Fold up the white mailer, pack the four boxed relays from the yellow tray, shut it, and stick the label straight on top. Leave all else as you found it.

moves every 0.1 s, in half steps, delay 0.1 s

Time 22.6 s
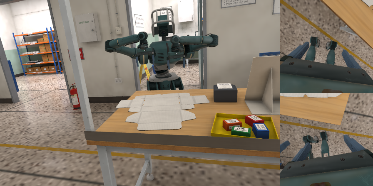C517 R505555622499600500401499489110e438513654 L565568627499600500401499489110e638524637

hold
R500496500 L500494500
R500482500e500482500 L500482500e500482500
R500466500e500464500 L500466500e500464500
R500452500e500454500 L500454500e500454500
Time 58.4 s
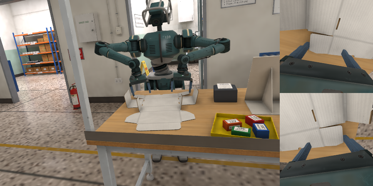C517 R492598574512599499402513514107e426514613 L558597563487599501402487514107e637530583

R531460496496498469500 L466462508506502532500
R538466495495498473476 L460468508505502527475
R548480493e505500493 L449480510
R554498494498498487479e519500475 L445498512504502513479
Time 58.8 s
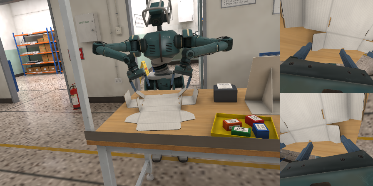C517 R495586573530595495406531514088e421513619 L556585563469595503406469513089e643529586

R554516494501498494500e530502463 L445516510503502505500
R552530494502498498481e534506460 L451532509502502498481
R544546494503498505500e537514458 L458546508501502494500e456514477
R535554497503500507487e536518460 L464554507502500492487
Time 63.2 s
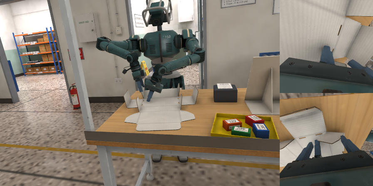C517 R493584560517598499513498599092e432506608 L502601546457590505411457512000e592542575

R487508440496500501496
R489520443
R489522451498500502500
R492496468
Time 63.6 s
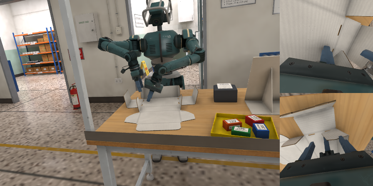C517 R492582549518598499513499599080e436508604 L502601546457590505411457512000e592542574

R495464485 L500524500
R497462493 L510492492
R498484498 L522456480503496496513
L539440467505482495500
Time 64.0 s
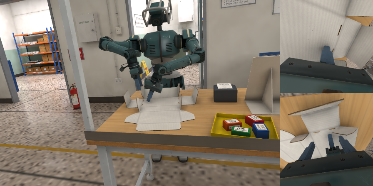C517 R491578545517599498513500599080e437506604 L502600546458590506410457512000e592541574

R502498500 L552446465510468492526
L558464467514458489500
R502502498498496500487 L558472465514456489538
R522504494493476496500 L556476464514456489500
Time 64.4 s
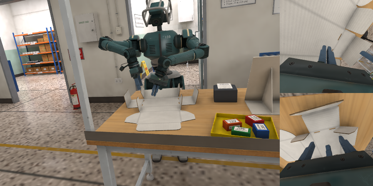C517 R491577545517599498513500599080e437506604 L511590540461592504408461495005e599534572

R541504490489456494476e517510485 L556476464514456489533
R552506486485444493500e522512482 L556478464514456489500
R552504484483442493481e522514482 L558478465513454488528
R552504486483442493500 L556478466513454488500
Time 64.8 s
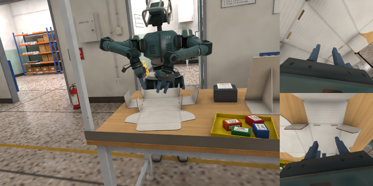C517 R498578543521598496486507599055e440508601 L524585531469595502414472457045e604530572

R552506486483444493484 L556478464514454489522
R556510485483442495500 L554484456514450489500
R560514483481442494486 L549488448514444491514
R568522485479442494500 L541494445512440490500
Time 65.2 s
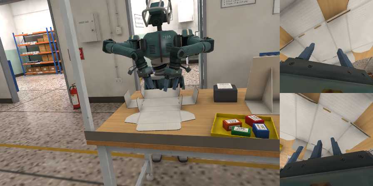C517 R510579540528596495447520583030e445512597 L536580523476597502433485427076e606526572

R573530484479442494488 L538498440512438490511
R577536481477442493500 L536500440512440490500
R579538481475444491490 L534500443510444492500
R581538481475444491500 L521500463505464495500
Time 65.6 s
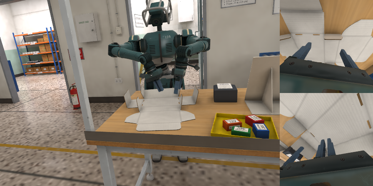C517 R525585536535594495419533549009e455520592 L545579511481598503471497404096e598524571

R575536482477448493500
R549524489484466497500
hold
hold
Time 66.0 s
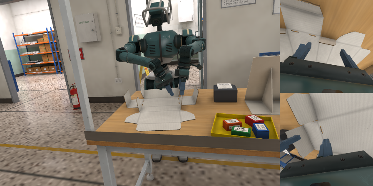C517 R540592533541591495410542513000e466528589 L548579506482598503487500401096e593523571

hold
hold
hold
R498534498 L496536499
R499566496 L494570499
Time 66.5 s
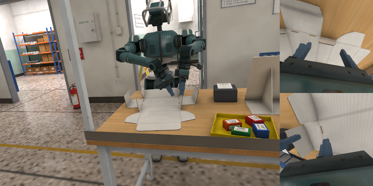C517 R540592533541591494410542512000e466528589 L548579506482598502486500401096e593523571

R503572496 L495578503
R503550496 L498558510
R504534501 L500532518
L504512519
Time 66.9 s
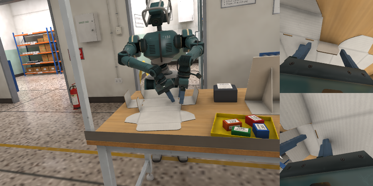C517 R540602532542591494410542512000e469534590 L547592508483598502486500401096e591530572

L504496519
L504486523
L505480527
L506476534507502497497
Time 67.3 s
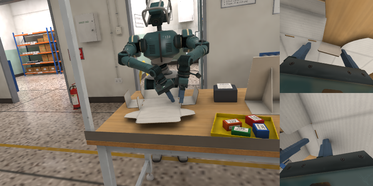C517 R540602532542591494410542512000e469534590 L547592510482598500487497401098e599529572

L506476540
L506480542506500499485
L505486536
L506496530508500500481
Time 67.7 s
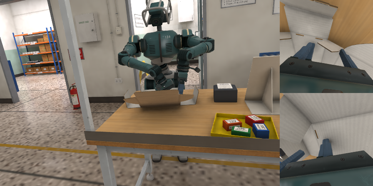C517 R540602532542591494410542512000e469534590 L548584517482598499486496401088e608526572

L505502525e514488501
L505506525506500499482e514492501
L506510524502500498500
L506514522500500500483
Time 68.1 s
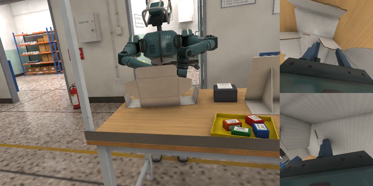C517 R540602532542591494410542512000e469534590 L549582522482598500486497401060e613524573

L504516521498500500500
R500526502 L504520519498500500489
R481496515 L505524517498502500500
R458462528502504500510e435460510 L505526515498500500500
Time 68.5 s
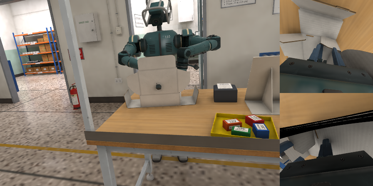C517 R540602532542591494410542512000e469534590 L549583526482598496486494401036e618524574

R443440540504520503508 L504524511
R448430545503536505515
R455444550505550507500 L503522507
R457454551507560507511
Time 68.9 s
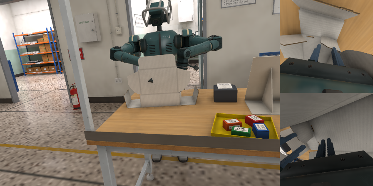C517 R530591539539591489412541524012e454523593 L549584528481598493487490401037e621525575

R458460549507564507500
R459464551507566507508
R465472554503566505500
R470482557500566502505
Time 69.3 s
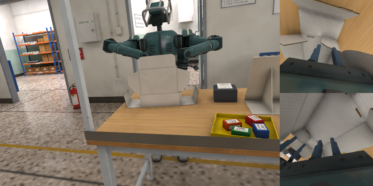C517 R521582550526594477430535562031e444509598 L549584528481598493487490401037e621524575

R479502565492564500500
R488518571484564497505
R496526573478562496500
R496528573477562493505
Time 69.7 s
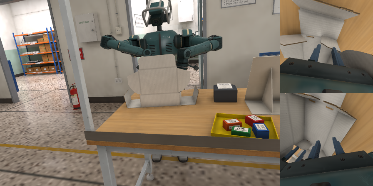C517 R516581562513592463461539583040e442504601 L549584528481598493487490401037e621524575

R498530573477562493500
R499528567477558493500
R500518541485536495500
R500506512494514499500
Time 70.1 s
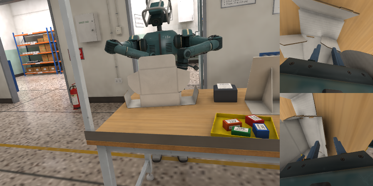C517 R516587579495582443505557582046e451514594 L549584528481598493487490401037e621524575

R498502500
hold
hold
hold
hold
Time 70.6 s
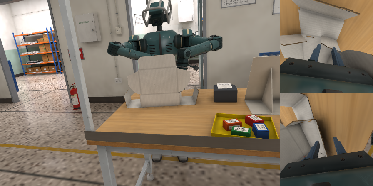C517 R516588581492581442511559580046e453516593 L549584528481598493487490401037e621524575

R501502496
hold
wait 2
R496522471500500500494e496498501
R491540441500500500484
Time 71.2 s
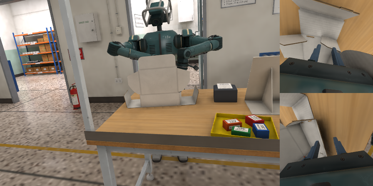C517 R516588581492581442511559580046e453516593 L549584528481598493487490401037e621524575

R491544433
R493536444500500500485
R495522462
R497508475502498498485
